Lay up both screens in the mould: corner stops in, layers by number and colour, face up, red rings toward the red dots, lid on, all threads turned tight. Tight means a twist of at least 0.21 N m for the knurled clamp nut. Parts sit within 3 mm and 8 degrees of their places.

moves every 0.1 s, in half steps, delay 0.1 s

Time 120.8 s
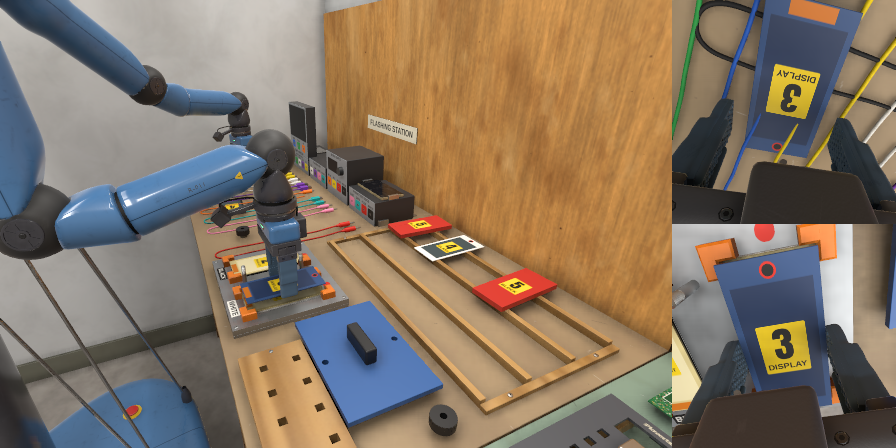C525 R476594394500600500541500409065e404546361 L420597575500600500561500421078e380517509

R500500500
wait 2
R500504500
R498512499
R498516499
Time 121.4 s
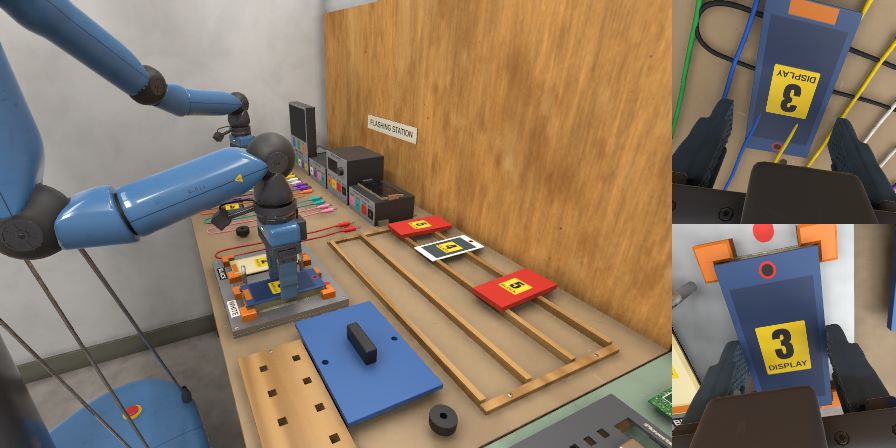C525 R476595394500600500541500409065e404546361 L420597575500600500561500421078e380517509

R501514498
hold
R500500500
hold
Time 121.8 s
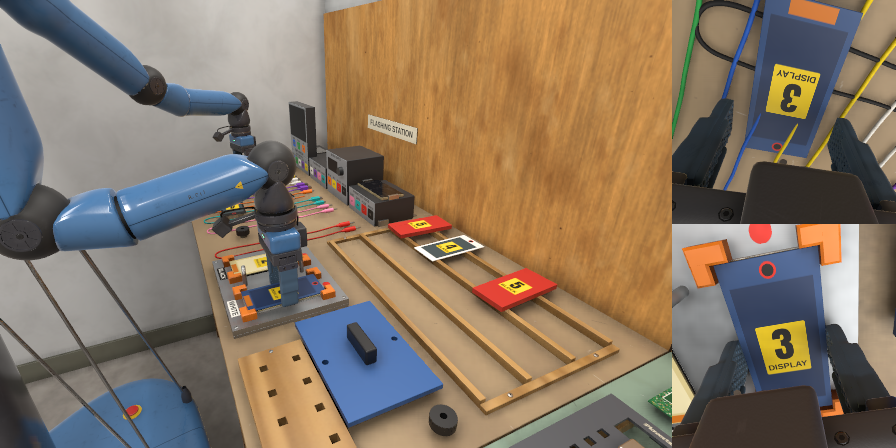C525 R476598394500600500541500409065e404546361 L420597575500600500561500421078e380517509

hold
R500500500500502500511
hold
R500500500500500500500
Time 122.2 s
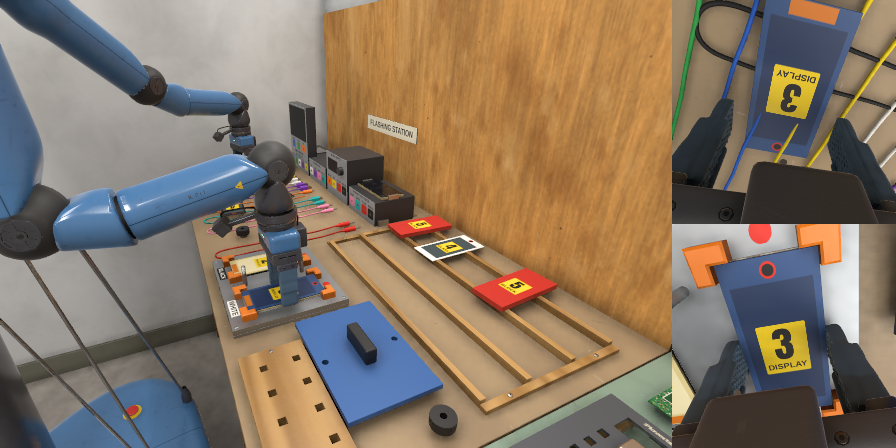C525 R476598394500600500541500409065e404546361 L420597575500600500561500421078e380517509

hold
hold
hold
R498488499
R498474495500502500500
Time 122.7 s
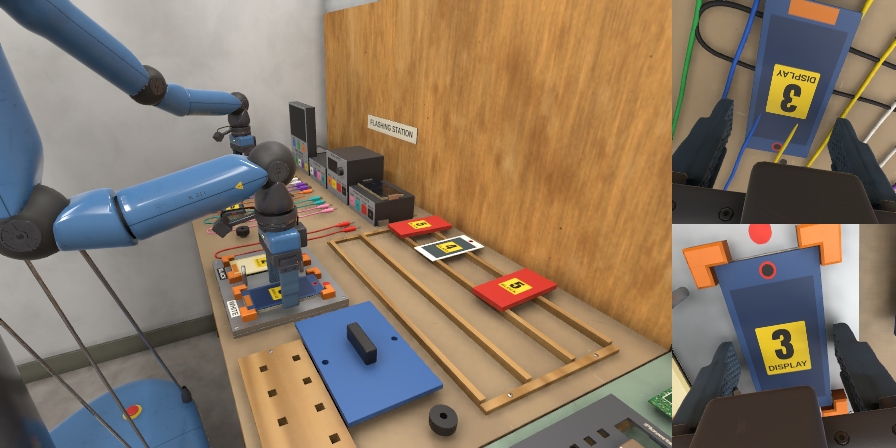C525 R476598394500600500541500409076e404546361 L420597575500600500561500421078e380517509

R499466470500510500500
R502464441500520500500
R502466419500528500500
R500468408500534500500
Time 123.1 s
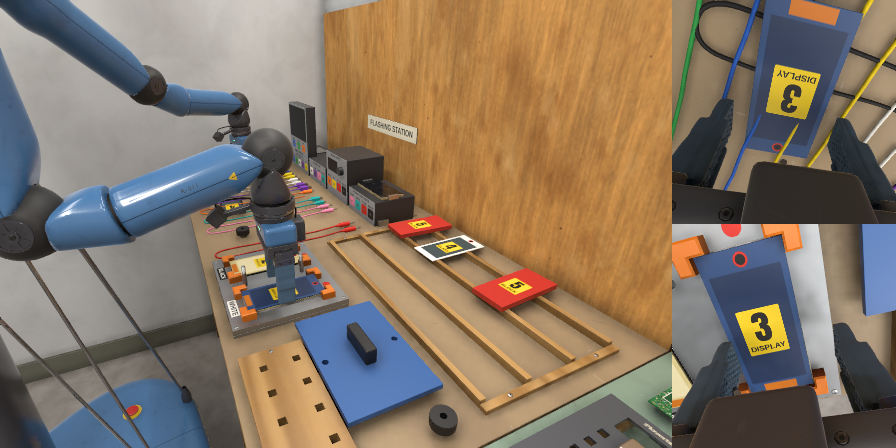C525 R476591387500600500533500406076e402546360 L420597575500600499561500421078e380517509

R498472411500532500500
R498476422498528499500
R501484442497520501500
R501490466499512502500
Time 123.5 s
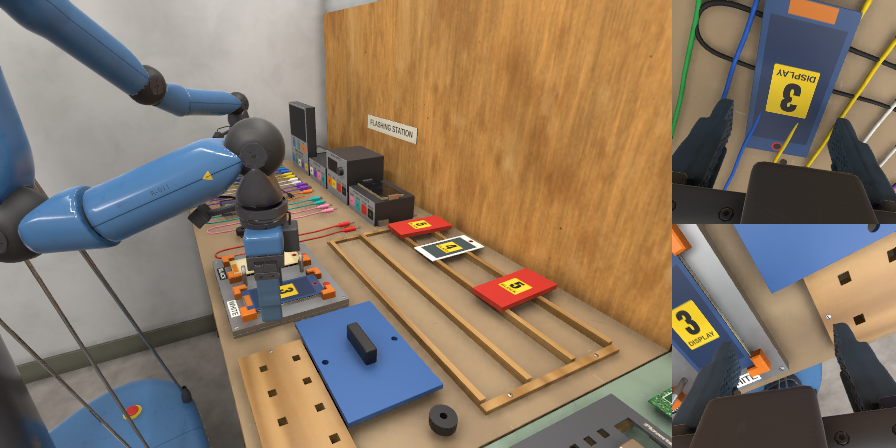C525 R476585368501600501510501401076e399546360 L420597575500600500561500421078e380517509

R500494485500506500500
R500498496498502499500
hold
R500500500
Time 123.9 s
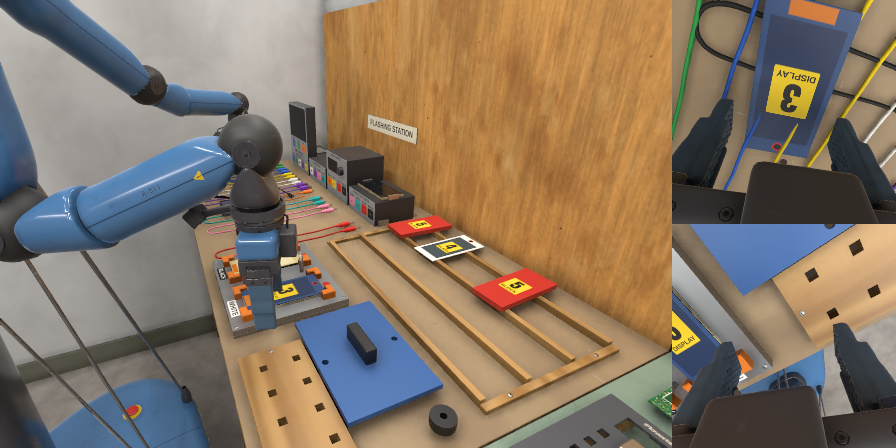C525 R476584364500600500504500400076e399546360 L420597575500600500561500421078e380517509

L500502500
L506512500503502497500
L511522500505504493500
L511526500503506493500
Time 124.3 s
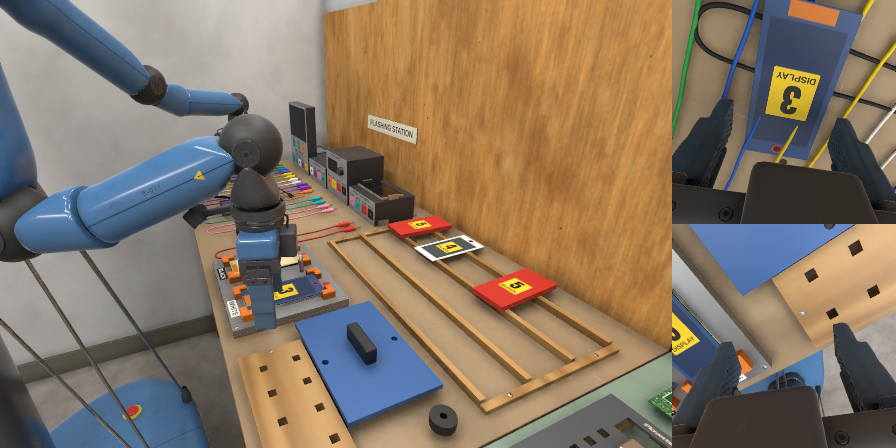C525 R476584364500600500505500400076e399546360 L421598575501600501561500421078e380517509

L507522503
L504512501
L502504501501500498500
hold
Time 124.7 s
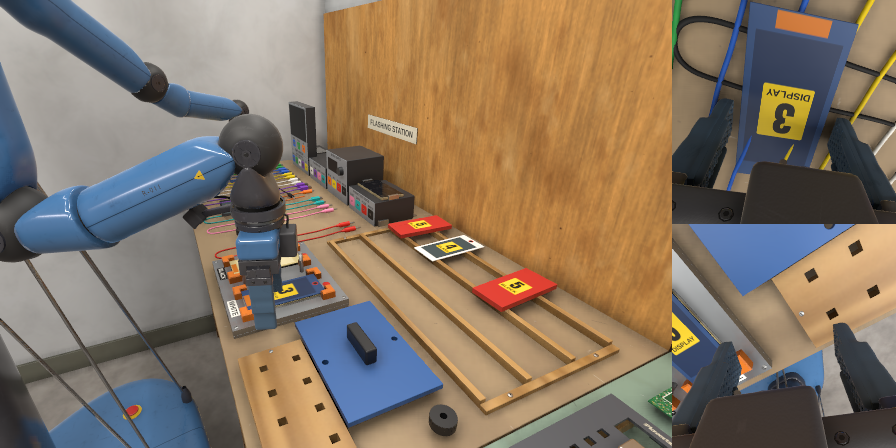C525 R476584364500600500505500400076e399546360 L422603575504600502559499419078e381516510

L500498500502500501482
hold
L500500500500500500500
hold
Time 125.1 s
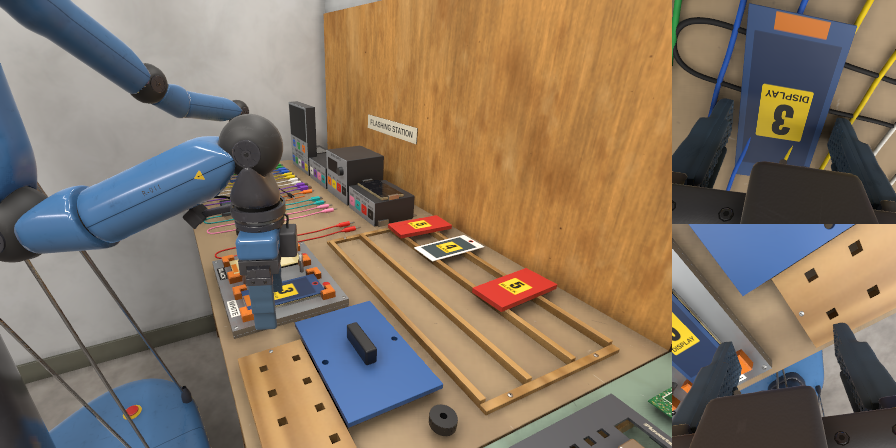C525 R476584364500600500505500400076e399546360 L422603575504600503559500419077e381516510

hold
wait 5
L499500502
hold
L499500502
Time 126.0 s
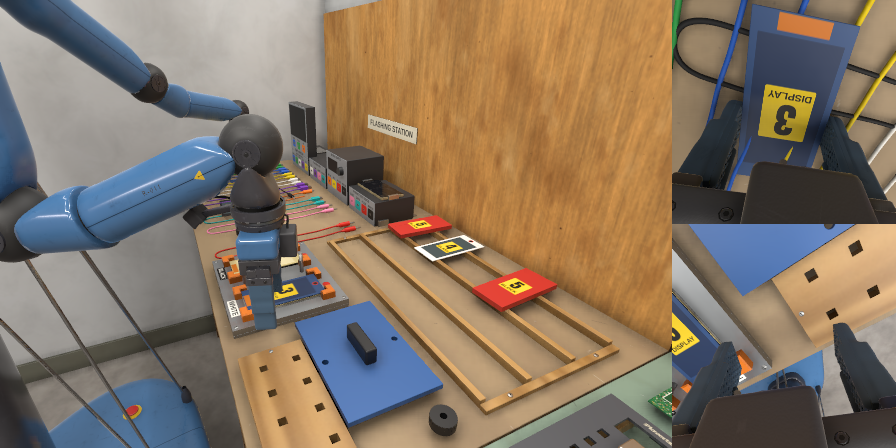C525 R476584364500600500505500400076e399546360 L422603575504600502559499419065e381516510

hold
hold
L500492500
L501484496500504500500
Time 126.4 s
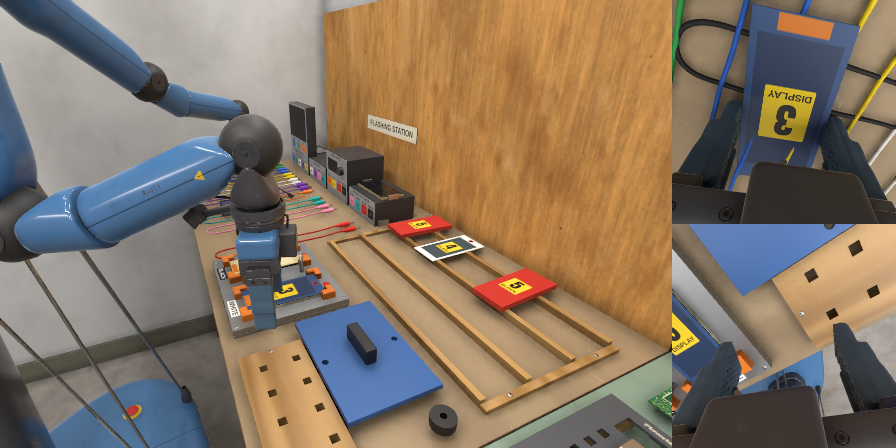C525 R476584364500600500505500400076e399546360 L422603576504600502559499419065e381516510

L508478473500518500500
L516476442502534501500
L523480414501552503500
L528488395501566503500
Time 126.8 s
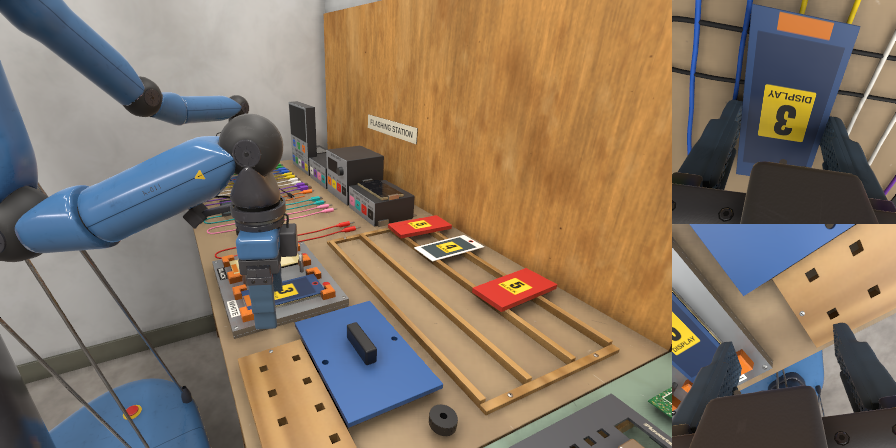C525 R476584364500600500505500400076e399546360 L425598567504600503542500409065e379523503

L531494388501570503500
L532496386501570503500
L531498388501572503500
L531498388501572503500
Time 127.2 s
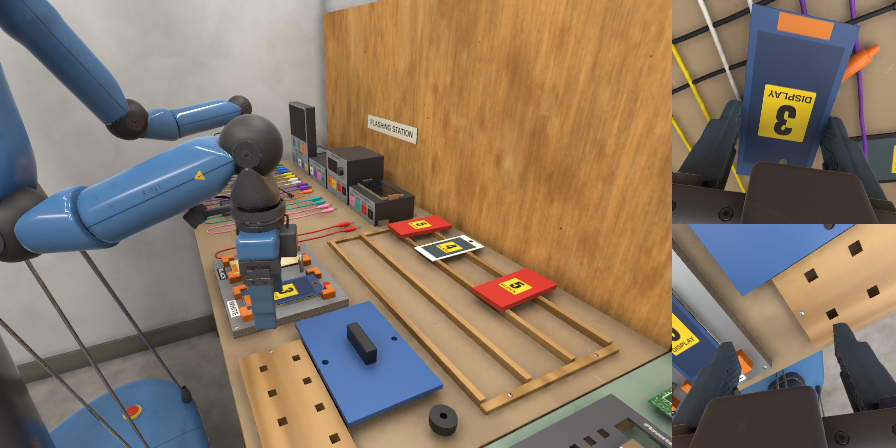C525 R476584364500600500505500400076e399546360 L432596543503600502491502400065e375535485

L531496388501570503500
L531496388501570503500
L531498388500570500500
L531498390499570502500
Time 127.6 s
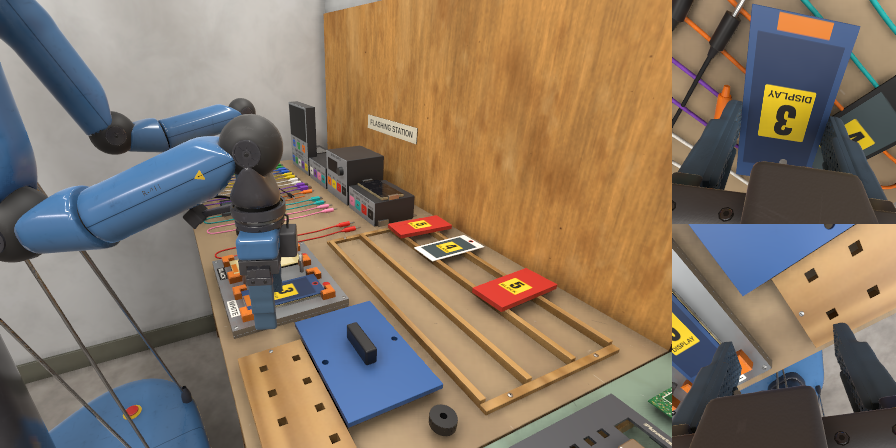C525 R476584364500600500505500400076e399546360 L439596518502600502440503420065e372540472

L531498390499570502500
L533496388499570502500
L532496390499570502500
L532496390500570500500
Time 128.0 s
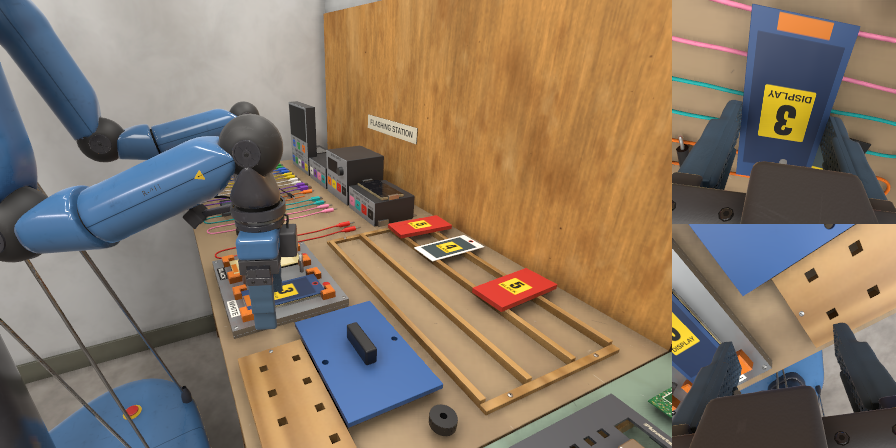C525 R476584364500600500505500400076e399546360 L446595493502600501407502463065e371542463

L531496390500570500500
L531496390499570502500
L532496390499568502500
L532496390499568502500
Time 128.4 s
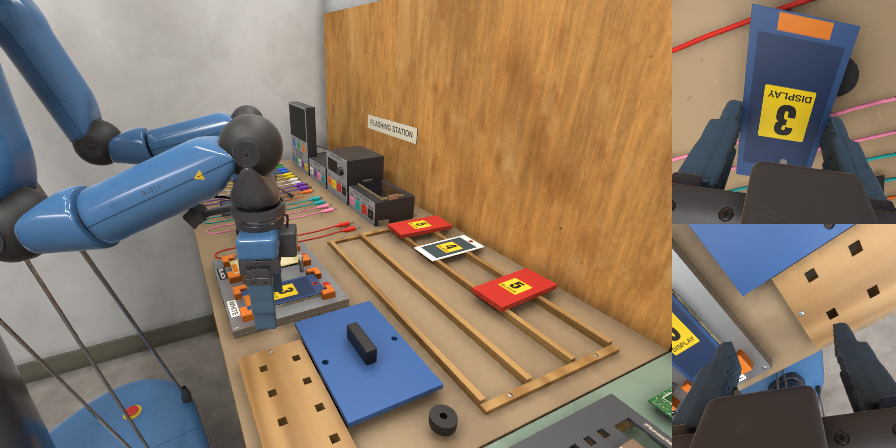C525 R476584364500600500505500400076e399546360 L453594469501600501401501516065e373542457

L532496390500570500500
L531496390500570500500
L531496390499568502500
L530498396497566501500
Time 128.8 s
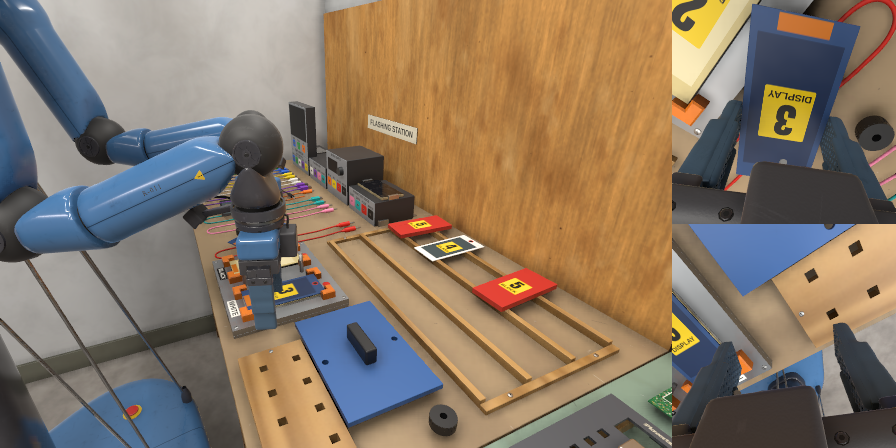C525 R476584364500600500505500400076e399546360 L460594444501600501423500564065e379540450

L526500413497556501500
L520502433498542499500
L514504454500530500500
L508506469500520500500
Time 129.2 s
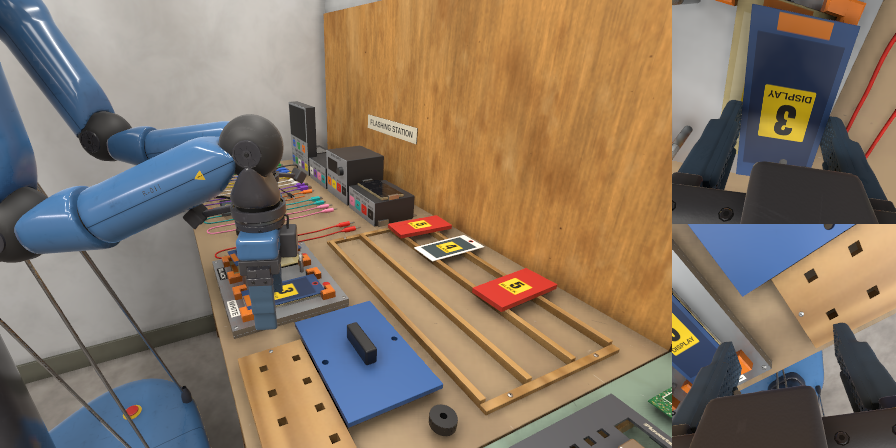C525 R476584364500600500505500400076e399546360 L464594428500600500451500587065e386536444

L503506486
L501502496
hold
hold
L500504500
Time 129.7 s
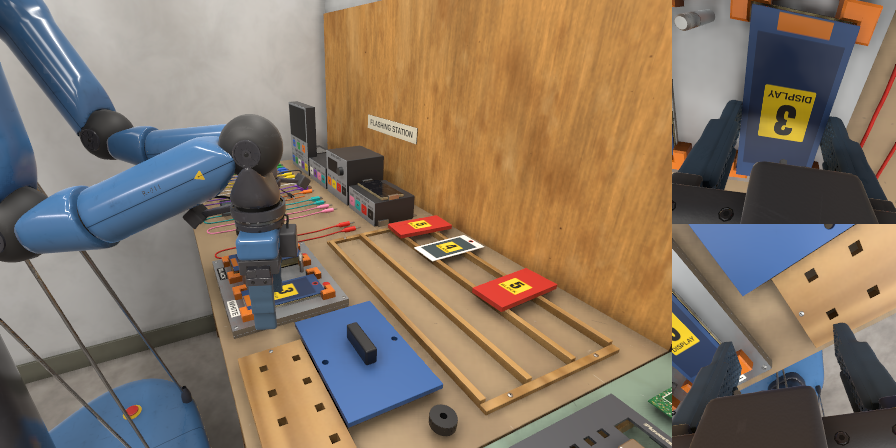C525 R476584364500600500505500400076e399546360 L466595423500600500459500591065e388535442

L501508498
L501510498
L500512500
hold
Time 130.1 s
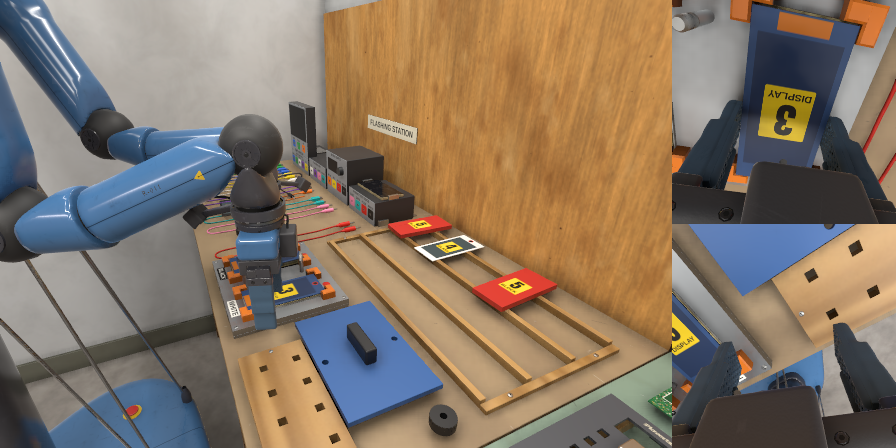C525 R476584364500600500505500400076e399546360 L466597423500600500459500591065e388535442

hold
hold
hold
L500500500498500499511
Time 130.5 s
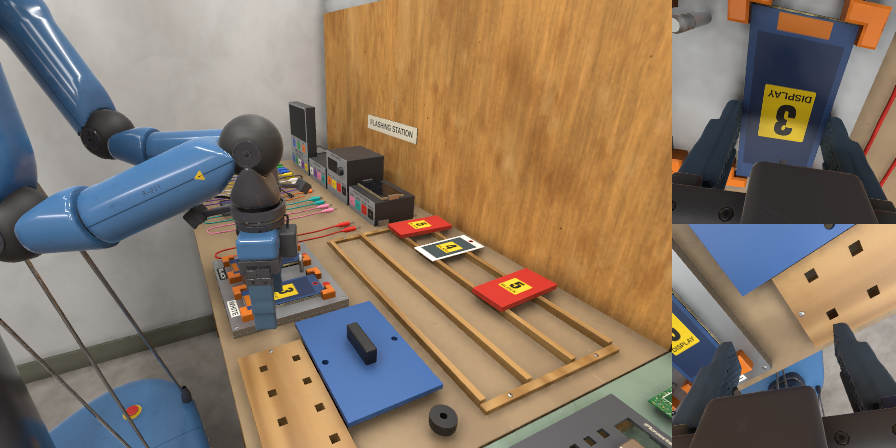C525 R476584364500600500505500400076e399546360 L466598423500600500459500591065e388535442

hold
hold
hold
hold
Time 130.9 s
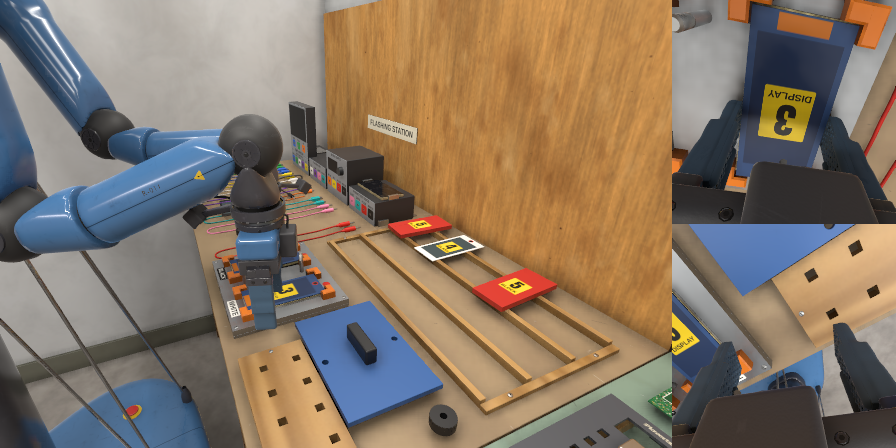C525 R476584364500600500505500400076e399546360 L466598423500600499459500591068e388535442

hold
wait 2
L500490500
L496480505500498500500
L484480530502486501500
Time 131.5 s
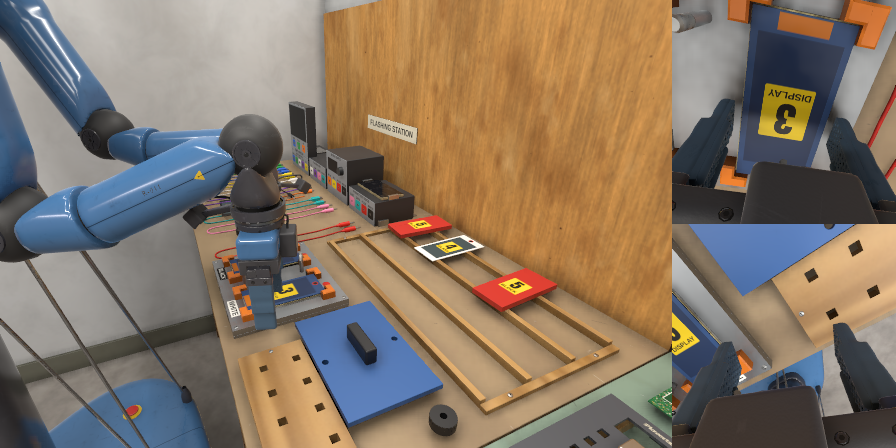C525 R476584364500600500505500400076e399546360 L466597423500600500459500591076e388535442

L471486562500470500500
L459492587500458500500
L452498599500452500500
L448502604500452500500
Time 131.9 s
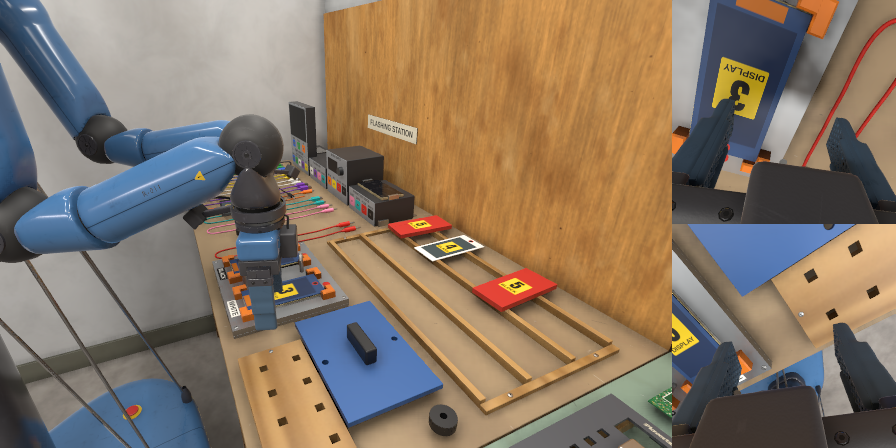C525 R476584363500600500505500400076e399546360 L460594435500600500442500581076e381539447

L448502604502450501500
L451502603502450501500
L452502601500450500500
L451504603500450500500
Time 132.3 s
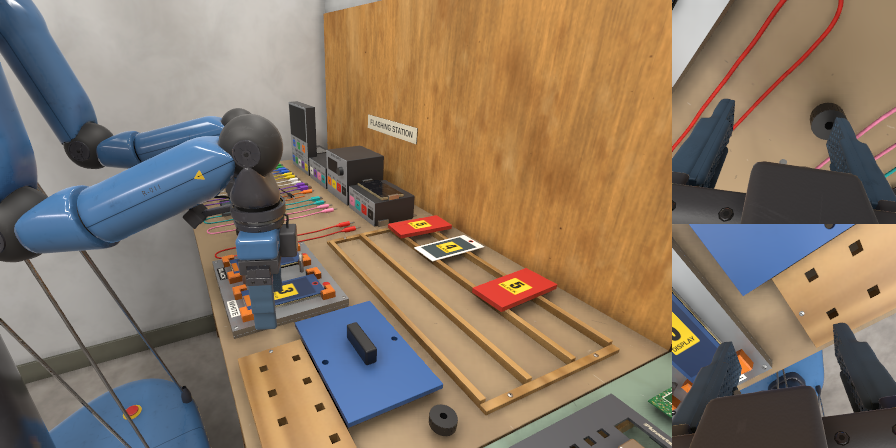C525 R476584364500600500505500400076e399546360 L449594458500600500415500553076e369543453

L451504603502450501500
L451502603501450503500
L451502603501452503500
L451502603502452501500
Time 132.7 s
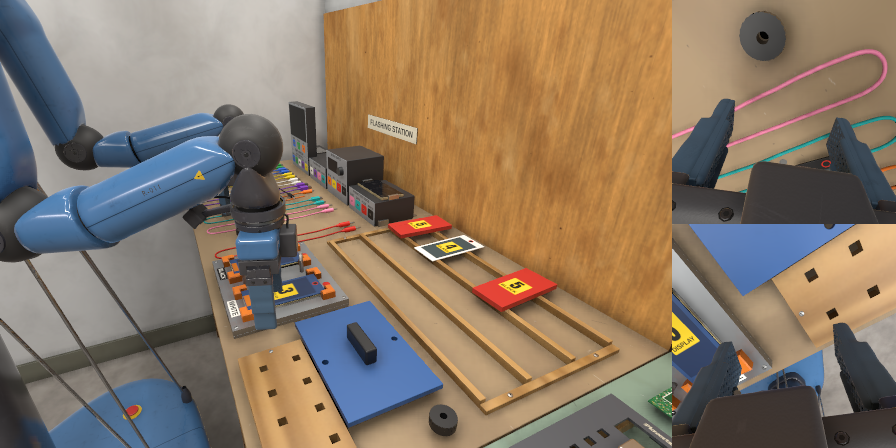C525 R476584364500600500505500400076e399546360 L438595481500600499402500517076e362545457

L452504601502452501500
L458506591502456501500
L466506577502464501500
L476508555502474501500
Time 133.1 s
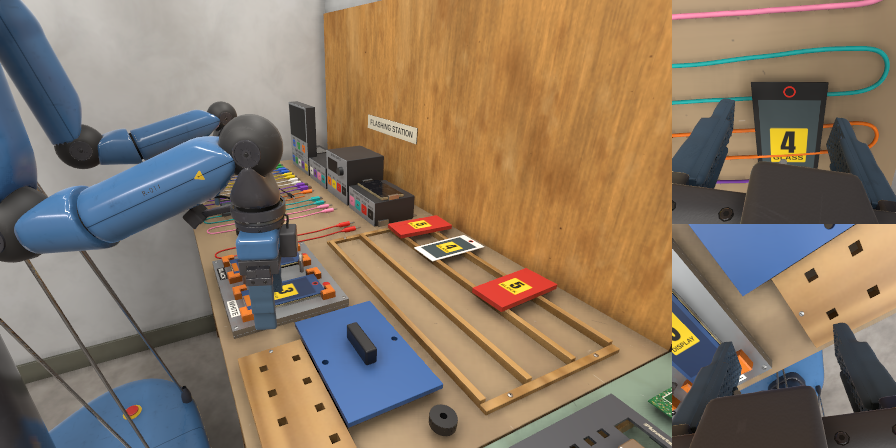C525 R476584364500600500505500400076e399546360 L427596503500600499402500481076e360545461

L485510533500484500500
L494506515
L499502504502498501500
L500500500
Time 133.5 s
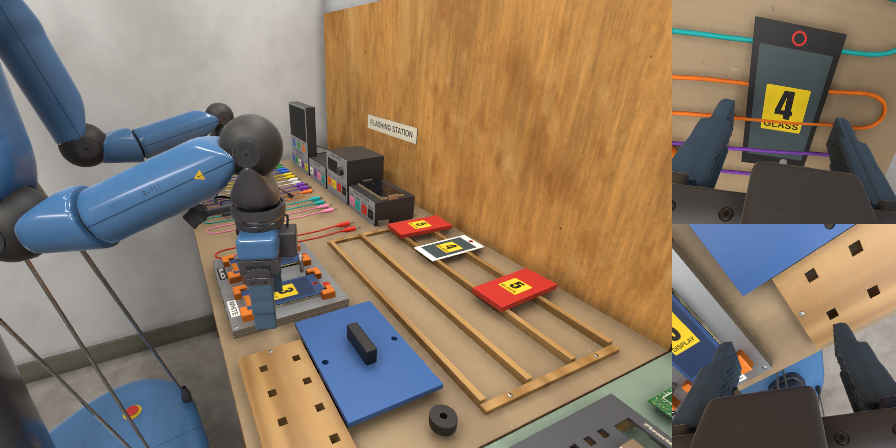C525 R476584364500600500505500400076e399546360 L423597511500600499405500468076e360545463

hold
L500500500
L500510500498500499500
L501522498494500498500
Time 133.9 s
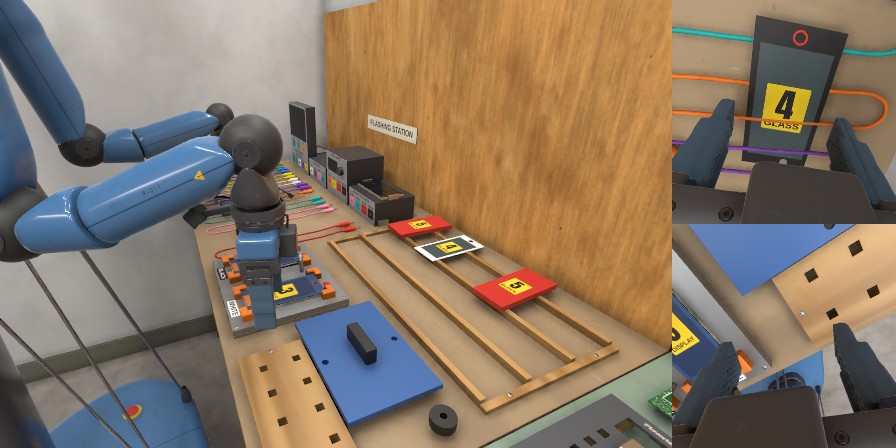C525 R476584364500600500505500400076e399546360 L423597511500600500405500468076e360545463

L501524498
L499522497498500499500
hold
hold
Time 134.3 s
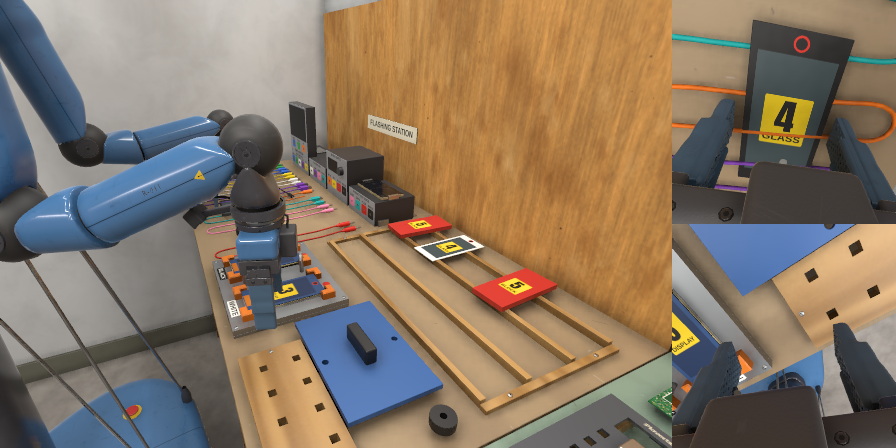C525 R476584364500600500505500400076e399546360 L424602511501600498405500468076e360545463

L500500500500500500484
hold
hold
hold
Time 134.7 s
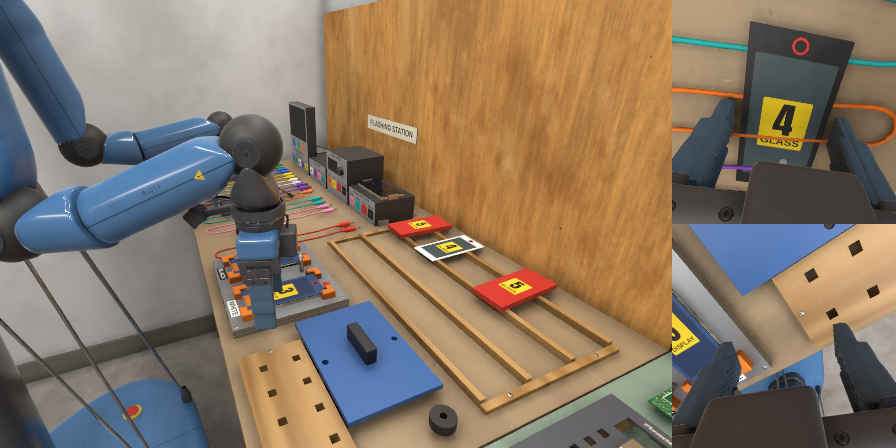C525 R476584364500600500505500400076e399546360 L423603511501600497405500468076e360545463

hold
hold
hold
hold
L500492500
